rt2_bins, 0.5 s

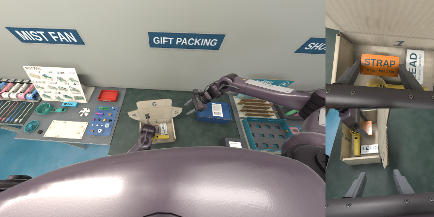R 454 -207 1016, 0 56 -83, 100 0 0, 57. L 396 50 864, 37 0 -93, 0 -100 0, 79. Base. Head -6 60. Camera 123 -10 1637, 49 -5 -87, -10 -99 0

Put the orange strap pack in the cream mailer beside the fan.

0 128 128 128 128 128 128 123 130 127 99 129 128 129 75 128 128 128 128 128
